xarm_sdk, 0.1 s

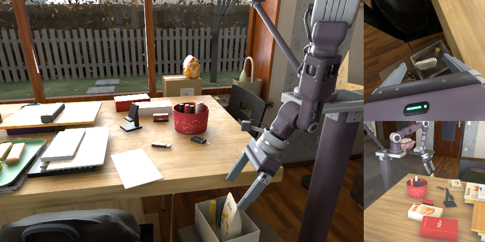R 431 147 777, 48 -8 -88, -16 -99 0, 110. Camera 697 666 1211, -19 -91 -37, -98 21 -1
arm.set_servo_cartesian([431.2, 147.0, 777.1, 179.8, -28.9, -8.9])
arm.set_gripper_position(850)

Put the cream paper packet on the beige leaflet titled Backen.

arm.set_servo_cartesian([431.2, 146.4, 772.6, 179.9, -28.7, -9.0])
